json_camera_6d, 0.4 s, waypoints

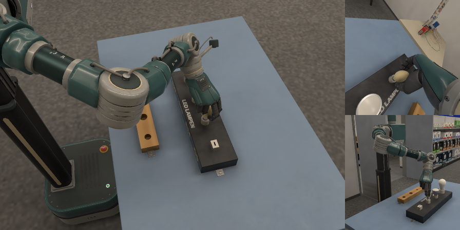R 110 -18 944, 2 59 81, 60 64 -48, 40, tips 15 19 124, 23 74 125, 6 73 125, -10 41 59, -21 40 54. Base. Camera 874, -2 -59 -81
{"arm": {"position": [0.110, -0.018, 0.944], "rotation": [0.801, -0.490, 0.344, 0.598, 0.641, -0.481], "gripper": 0.040, "thumb": [0.015, 0.019, 0.124], "index": [0.023, 0.074, 0.125], "middle": [0.006, 0.073, 0.125], "ring": [-0.010, 0.041, 0.059], "little": [-0.021, 0.040, 0.054]}, "base": [0.000, 0.000, 0.000]}

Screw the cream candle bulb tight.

{"arm": {"position": [0.110, -0.018, 0.944], "rotation": [0.042, -0.807, 0.589, 0.999, 0.021, -0.042], "gripper": 0.040, "thumb": [0.015, 0.019, 0.124], "index": [0.024, 0.074, 0.125], "middle": [0.007, 0.074, 0.125], "ring": [-0.010, 0.040, 0.065], "little": [-0.021, 0.040, 0.057]}, "base": [0.000, 0.000, 0.000]}
